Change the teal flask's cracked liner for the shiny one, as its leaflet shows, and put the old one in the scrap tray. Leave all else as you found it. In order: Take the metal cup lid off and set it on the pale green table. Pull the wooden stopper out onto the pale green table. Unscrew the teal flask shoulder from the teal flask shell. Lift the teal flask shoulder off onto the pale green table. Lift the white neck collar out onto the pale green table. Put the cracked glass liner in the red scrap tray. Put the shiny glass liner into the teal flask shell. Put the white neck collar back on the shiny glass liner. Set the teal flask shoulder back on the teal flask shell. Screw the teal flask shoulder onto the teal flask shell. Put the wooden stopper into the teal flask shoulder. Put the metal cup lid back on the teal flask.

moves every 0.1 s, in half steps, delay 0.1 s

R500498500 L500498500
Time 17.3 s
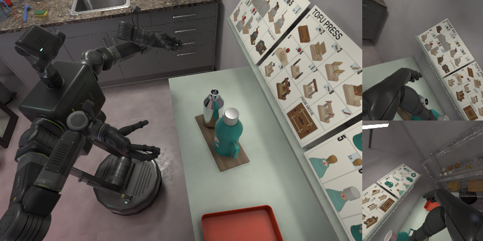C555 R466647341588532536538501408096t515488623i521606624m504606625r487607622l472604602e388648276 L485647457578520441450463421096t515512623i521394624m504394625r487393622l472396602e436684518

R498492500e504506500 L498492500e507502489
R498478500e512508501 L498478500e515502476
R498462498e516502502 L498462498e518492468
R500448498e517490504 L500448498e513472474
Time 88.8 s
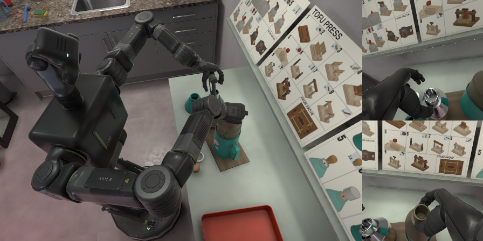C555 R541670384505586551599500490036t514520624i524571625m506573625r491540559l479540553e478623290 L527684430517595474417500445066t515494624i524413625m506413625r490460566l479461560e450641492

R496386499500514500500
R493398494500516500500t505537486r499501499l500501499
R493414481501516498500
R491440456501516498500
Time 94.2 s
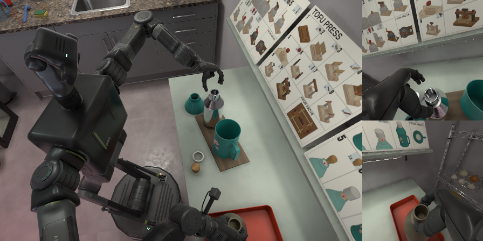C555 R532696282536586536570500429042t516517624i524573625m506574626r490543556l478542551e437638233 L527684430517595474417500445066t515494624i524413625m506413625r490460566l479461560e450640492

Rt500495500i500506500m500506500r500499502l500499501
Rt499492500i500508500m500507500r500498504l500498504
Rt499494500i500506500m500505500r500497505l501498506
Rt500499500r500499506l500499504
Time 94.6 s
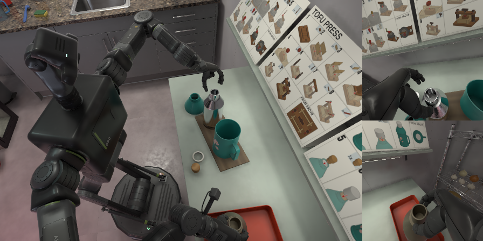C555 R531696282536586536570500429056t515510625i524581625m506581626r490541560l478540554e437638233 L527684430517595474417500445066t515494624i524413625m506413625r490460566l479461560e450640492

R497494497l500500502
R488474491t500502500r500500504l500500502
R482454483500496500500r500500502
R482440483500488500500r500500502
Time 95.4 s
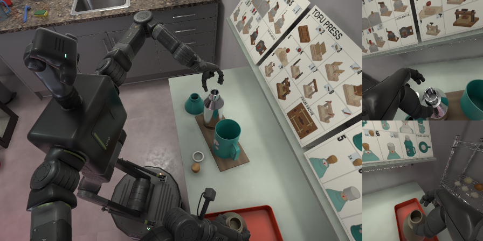C555 R531683283530585542582500442054t515512625i524581625m506582626r490541566l479540559e432634231 L527684430517595474417500445066t515494624i524413625m506413625r490460566l479461560e450640492

R551522582502472501500e571496536
R548542591500472500500e576500541
R543552594498472499500
R537560595498470499500
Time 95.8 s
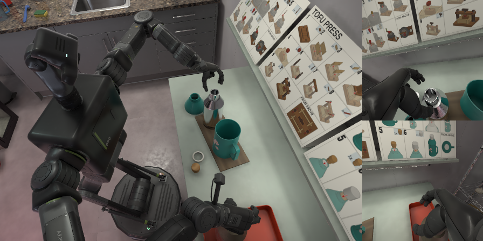C555 R540690300520586547592500460054t515512625i524581625m506582626r490541566l479539559e446634239 L527684430517595474417500445066t515494624i524413625m506413625r490460566l479461560e450640492

R533562594501470498500
R529566595502470499500
R523568593505472497500
R519570592509472498500
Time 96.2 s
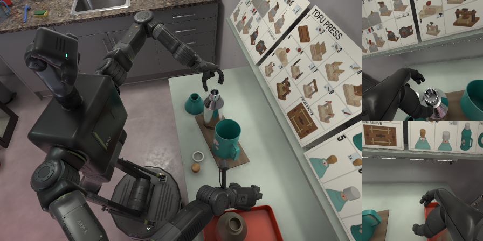C555 R546704320511585551598500479054t515512625i524581625m506582626r490541566l479539559e460641249 L527684430517595474417500445066t515494624i524413625m506413625r490460566l479461560e450640492

R515572591513472497500e552540560
R511574592517470498500e548536562
R505572588519470499500e543552563
R504566584519474499500e522588549
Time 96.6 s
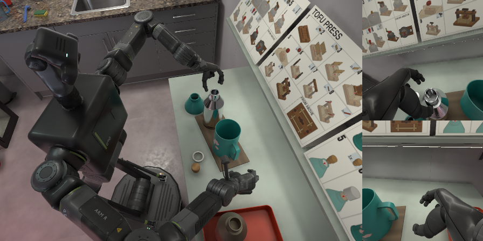C555 R548718339499579561600501500054t515512625i524581625m506582626r490541566l479539559e469649262 L527684430517595474417500445066t515494624i524413625m506413625r490460566l479461560e450640492

R502558577521478499500e505624543
R501550566518480501500
R502540556513482499500
R499524541506488500500
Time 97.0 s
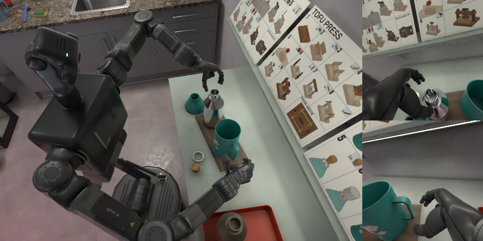C555 R549728353490572569599500515054t515512625i524581625m506582626r490541566l479539559e470671271 L527684430517595474417500445066t515494624i524413625m506413625r490460566l479461560e450640492

R497510520504494499500
R497500503
hold
hold
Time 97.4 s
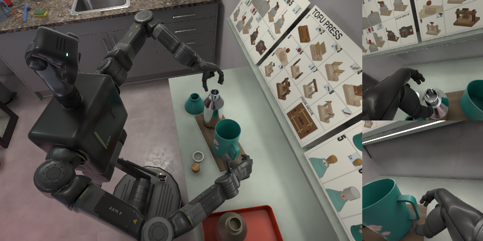C555 R549729356488571570598500517054t515512625i524581625m506582626r490541566l479539559e470675273 L527684430517595474417500445066t515494624i524413625m506413625r490460566l479461560e450640492

hold
hold
R501510513t500503500i500497500m500496500 L498514493
R503522526t500505500i500495500m500495500 L499530487
R501530533i500495500m500495500 L502542484
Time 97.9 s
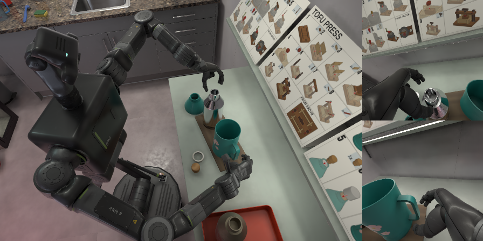C555 R549731357488571570599500517051t515513625i524580625m506579626r490541566l479539559e470677276 L527686430517595474417500445066t515494624i524413625m506413625r490460566l479461560e451640492

R500528531t500501500i500499500m500499500 L504542486
R495528528t500507499i499496500m500496499r500500499l500500499 L503536488
R494522523t500501500i500499500m500499500r500499500l501500500 L501526490
R494514515t500504499i500497499m500497499 L500514494
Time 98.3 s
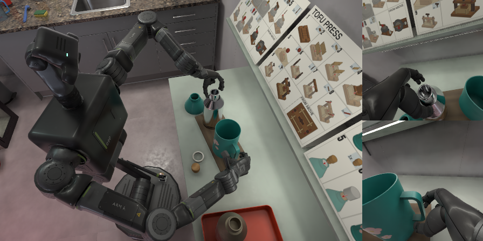C555 R549737364488571570599500517041t515519624i524575625m506575625r490540566l478539559e471680282 L528694427517595474416500445066t515494624i524413625m506413625r490460566l479461560e454640491

Rt500499500i500501500m500501500r500500501l500500501
Ri500501500
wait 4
R499498498
hold
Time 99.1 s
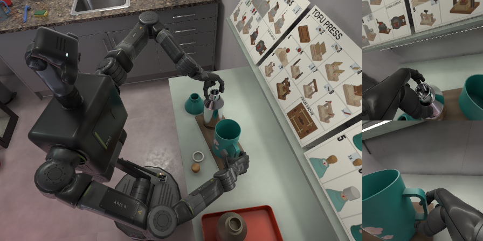C555 R549738365488571570599500517041t515519624i524575625m506575625r490540567l478539560e471681283 L528695427517595474417500445066t515494624i524413625m506413625r490460566l479461560e454640491

R497498497
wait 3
Lt500495500i500505500m500505500
hold
Lt500495500i500505500m500505500
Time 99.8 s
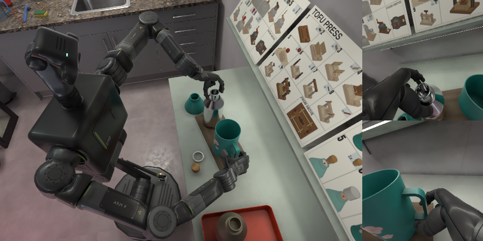C555 R549738365488571570599500517041t515519624i524575625m506575625r490540567l478539560e471681282 L528695427517595474417500445059t515490624i524417625m506416625r490460566l479461560e454640491

Lt500496500i500505500m500505500
Lt500496500i500505500m500505500
Lt500496500i500505500m500505500
Lt500496500i500505500m500505500
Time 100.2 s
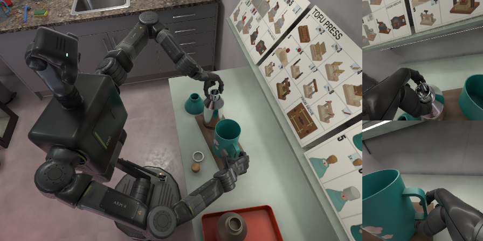C555 R549738365488571570599500517041t515519624i524575625m506575625r490540567l478539560e471681282 L528695427517595474417500445048t515486624i524422625m506422625r490460566l479461560e454640491

Lt500496500i500505500m500505500
Lt500496500i500505500m500505500
Lt500496500i500505500m500499500
Lt500501500i500502500
Lt501487498i499506499m500507498r500500499l500500499
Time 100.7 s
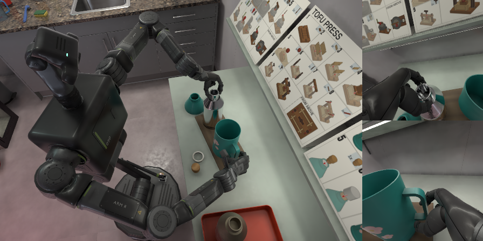C555 R549738365488571570599500517041t515519624i524575625m506575625r490540567l478539560e471681282 L528695427517595474417500445041t515482625i524428626m506425625r490460566l479461560e454640491

Lt502475494i498512497m500514496r500500497l501500497
Lt503469491i498515496m500516495
L497482497t502474493i499513497m500513496r500500497l501499497
L497458497500502500500t502474493i499514497m499514496r500500497l501499497
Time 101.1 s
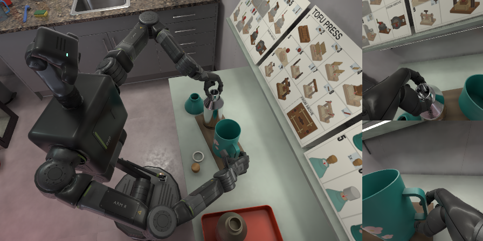C555 R549738365488571570599500517041t515519624i524575625m506575625r490540567l478539560e471681282 L528695427517595474417500445037t515480624i524429625m507427625r490460563l479461556e454640491

L499424496500506500500t503472492i498515496m499515495r500500497
L499394496500508500500t503468490i498517496m499517495r500500497l500500498
L500378492500510500500t504464488i497518495m500518494r500500497l500500498
L502374486501512498500t504462486i497519494m500519493l500500498
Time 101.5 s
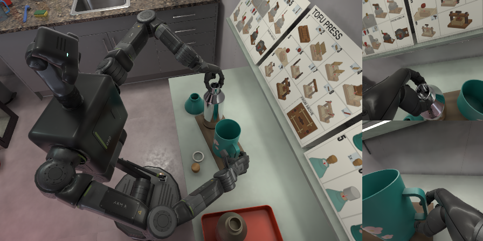C555 R549738365488571570599500517041t515519624i524575625m506575625r490540567l478539560e471681282 L529678427516595473414500449036t515480624i524430625m506428625r490460559l479460553e453638491

L504376476500512500500r500499498l500499498e518460486
L506378469500512500500i498519494e524448480
L509380457500512500500
L513388445500512500500r499499499l500499499
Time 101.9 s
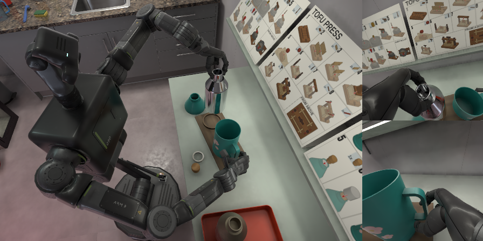C555 R549738365488571570599500517041t515519624i524575625m506575625r490540567l478539560e471681282 L530654421513595472410500456036t515480624i524430625m506428625r490459557l479459552e458628487

L517400430500512500500
L521418414501512498500
L525444399501510498500r500499499e555440434
L527476389500510500500e556450428
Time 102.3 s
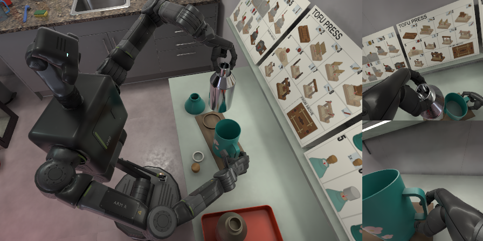C555 R549738365488571570599500517041t515519624i524575625m506575625r490540567l478539560e471681282 L535638405511595471407500464036t515480624i524430625m506428625r490458556l478458551e468616476

L527506391500510500500e555468432
L524534403500512500500e550490443
L517546428499512498500e537504462
L508548461499512498500
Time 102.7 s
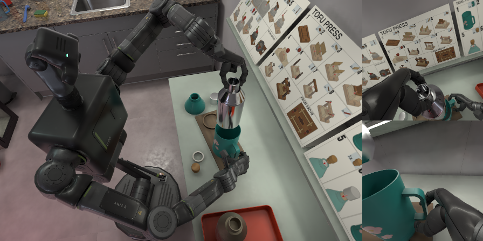C555 R549738365488570570599500517041t515519624i524575625m506575625r490540567l478539560e471681282 L540644386508595471404500471036t515480624i524430625m506428625r490458556l478458551e478612464

L502542484499512498500
L499538498498510499500
L496532499500508500500
L496528499
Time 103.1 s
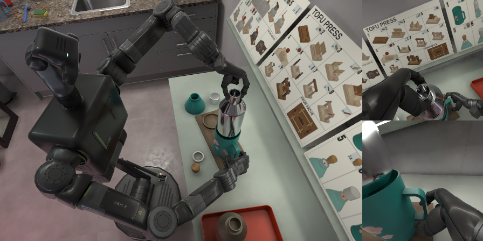C555 R549738365488571570599500517041t515519624i524575625m506575625r490540567l478539560e471681282 L540652384507595470403500478036t515480624i524430625m506428625r490458556l478458551e480617465

L497520497
hold
hold
hold
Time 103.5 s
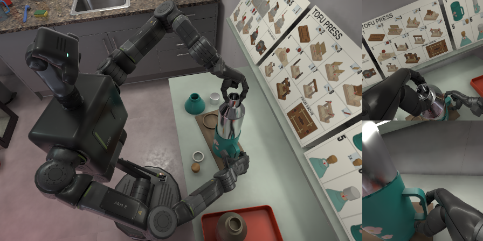C555 R549738365488571570599500517041t515519624i524575625m506575625r490540567l478539560e471681282 L541655384507595470402500478036t515480624i524430625m506428625r490458556l478458551e480618465

L496516499
L497540497
L497562497e505520503
L499566498e505522503
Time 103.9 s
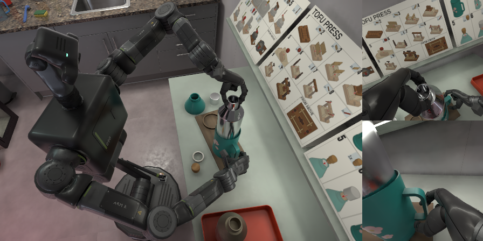C555 R549738365488571570599500517041t515519624i524575625m506575625r490540567l478539560e471681282 L541663384507595470402500478036t515480624i524430625m506428625r490458556l478458551e481621466

L496572499e507528504
L496570499e510532501
L496572499e511532499
L497570497e511530499
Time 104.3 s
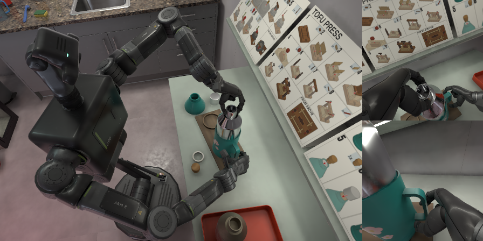C555 R549738365488571570599500517041t515519624i524575625m506575625r490540567l478539560e471681282 L541677384507595470402500478036t515480624i524430625m506428625r490458556l478458551e482626466

L496566499e509528498
L497556497e509526496
L496542499e507522496
L496526499e505512495
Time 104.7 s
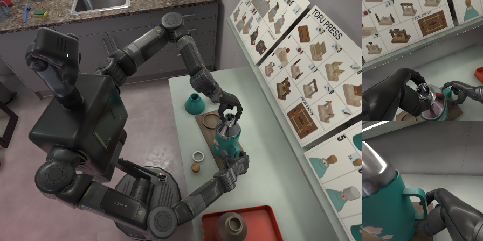C555 R549738365488571570599500517041t515519624i524575625m506575625r490540567l478539560e471681282 L540690384506595470402500478036t515480624i524430625m506428625r490458556l478458551e484631466

L498518499e502508499
L499514498e502506499
L499508498
L497500497
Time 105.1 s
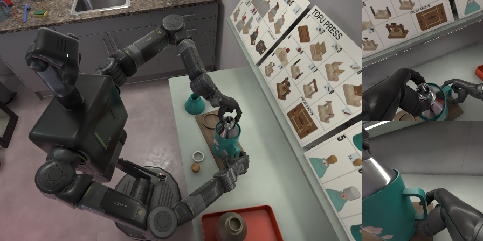C555 R549738365488571570599500517041t515519624i524575625m506575625r490540567l478539560e471681282 L541693384507595470402500478036t515480624i524430625m506428625r490458556l478458551e484633466

L496500499
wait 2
Rt500504500i500495500m500495500 L496502499t502480495i499510497m499510497
Lt499500500i500501500m500501500
Rt500504500i500495500m500495500 Lt500501500i500499500m500499500
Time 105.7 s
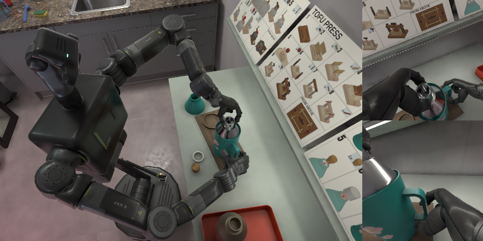C555 R549738365488571570599500517035t515522624i524572625m506572625r490540567l478539560e471681282 L541694384507595470402500478038t515481624i525429625m506427625r490458556l478458551e484633466

Rt500503500i500495500m500495500 Lt500501500i500498500m500498500
Rt499503500i500496500m500495500 Lt500501500i500498500m500498500
Rt499503500i500495500m500495500 Lt500502500i499498500m500498500
Rt500504500i500495500m500495500 Lt500507500i499492500m500492500r500500503l500501503
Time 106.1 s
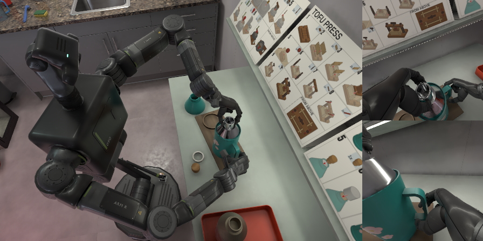C555 R549738365488571570599500517026t515525624i524566625m506566625r490540567l478539560e471681282 L541694384507595470402500478043t515483624i525426625m506424625r490458556l478458551e484633466

Rt500504500i500495500m500495500 Lt500511500i499485500m500487500r500501504
Rt500504500i500495500m500495500 Lt500513500i499481499m500486500r500503504l501502506
Rt500504500i500495500m500495500 Lt500509500i500490500m500492500r500501505l500501504
Rt500504500i500495500m500495500 Lt500504500i500498500l500500503
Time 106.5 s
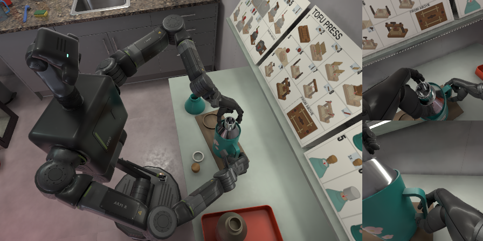C555 R549738365488571570599500517015t515530624i524560625m506559625r490540567l478539560e471681282 L540694384507595470402500478072t515496625i523407625m506410625r490460561l479461556e484633466

Rt500504500i500495500m500495500 Lr500500504l500500502
Rt500504500i500495500m500495500 Lr500500502
Rt500504500i500495500m500495500 Lr500500502l500500501
Rt500504500i500495500m500496500 Ll501500501
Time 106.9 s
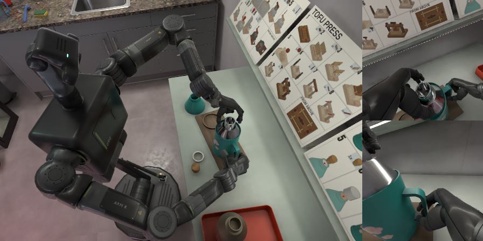C555 R549738365488571570599500517004t515535624i524554626m506554626r490540567l478539560e471681282 L540694384507595470402500478073t515497625i523409625m506410625r490460565l478460558e484633466

Rt500504500
Rt500504500 L497484503
Rt500505500 L495460509
Rt500505500 L490450520498502499500
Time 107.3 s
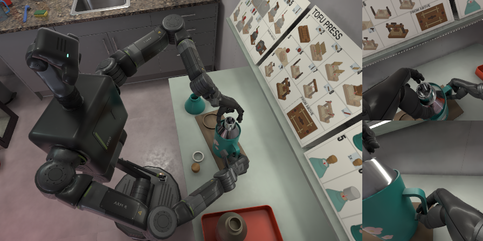C555 R549738365488571570599500517000t515539624i524551626m507552626r490540567l478539560e471681282 L540691385507595470402500478072t515497625i523409625m506410625r490459566l479460559e483632467

Rt500502499i499498499m500497499 L482458528498506499500
Rt501510496i498494498m499494497r500500498l501500498 L471484540496508499500
Rt502518492i497490496m499490495r500500497l501500497 L457514551494510498500
Rt501511496i499494498m499494497r500500497 L442542561492510498500
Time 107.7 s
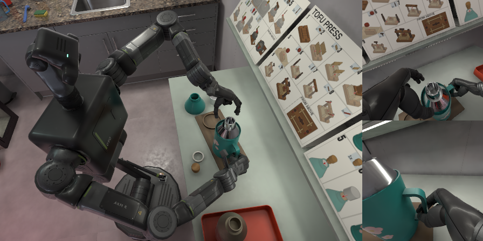C555 R549738365488571570599500517000t515543623i523550625m506550625r490540565l479539558e471681282 L536688393506594467401500483072t515497625i523409625m506410625r490459566l479460559e475633476

Rt500502500i500497499m500497499r500500497l501501497 L432560561490510499500e417544569
Ri499499499m500499499r500500497 L428572553488510499500e413542564
Ri499497499m500497499r500500497l500500498 L425584540490510499500
Ri499499499m499498499r500501498l499501499 L428590520492510500500
